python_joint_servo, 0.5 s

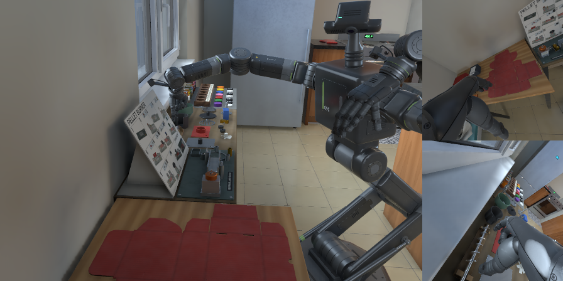R joints 108 34 -120 48 81 -97 121, 604 -460 115, 0 0 -100, -34 -94 0, 58, tips 15 -3 124, 14 97 125, 6 44 74, -10 40 66, -21 39 60. L joints -43 84 100 121 96 -101 25, 328 428 334, 0 0 -100, -100 0 0, 96, tips 15 12 123, 21 -106 124, 4 -106 125, -13 -107 122, -28 -104 102. Torso joints 201. Base. Camera 922 1155 630, -27 -89 -36, -96 28 2
right.servo_j([1.890, 0.586, -2.099, 0.842, 1.417, -1.701, 2.107])
right.gripper.move(0.058)
right.move_thumb(0.015, -0.003, 0.124)
right.move_index(0.014, 0.097, 0.125)
right.move_middle(0.006, 0.044, 0.074)
right.move_ring(-0.010, 0.040, 0.066)
right.move_little(-0.021, 0.039, 0.060)
left.servo_j([-0.747, 1.466, 1.742, 2.105, 1.678, -1.755, 0.439])
left.gripper.move(0.096)
left.move_thumb(0.015, 0.012, 0.123)
left.move_index(0.021, -0.106, 0.124)
left.move_middle(0.004, -0.106, 0.125)
left.move_ring(-0.013, -0.107, 0.122)
left.move_little(-0.028, -0.104, 0.102)
torso.move(0.201)
base.move(0.000, 0.000, 0.000)

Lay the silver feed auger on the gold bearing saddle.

right.servo_j([1.794, 0.595, -2.085, 0.848, 1.375, -1.603, 2.125])
right.move_index(0.015, 0.097, 0.125)
right.move_middle(0.006, 0.043, 0.074)
right.move_ring(-0.010, 0.040, 0.065)
